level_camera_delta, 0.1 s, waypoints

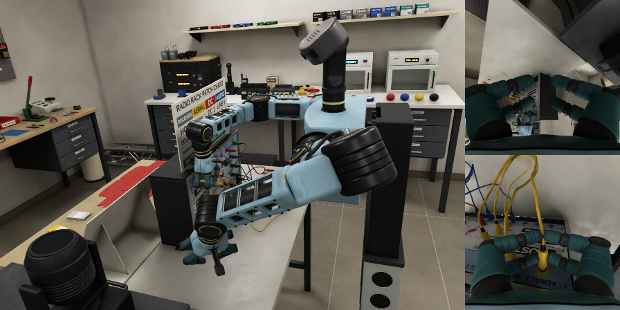R -129 568 1100, 3 98 18, -32 18 -93, 0, tips 19 -7 108, 19 9 108, -19 12 108, -19 -11 108. L -110 562 716, -17 84 52, -95 -1 -30, 21, tips 19 18 109, 19 -19 109, -19 -19 109, -19 19 109. Base. Camera 1607, -3 38 92, 100 8 0

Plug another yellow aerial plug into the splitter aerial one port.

R491502504500500500500t500507495i500487491m500488492r500512492 L500500500500500500499t500500500i500500500m500501500r500500500 B500500500
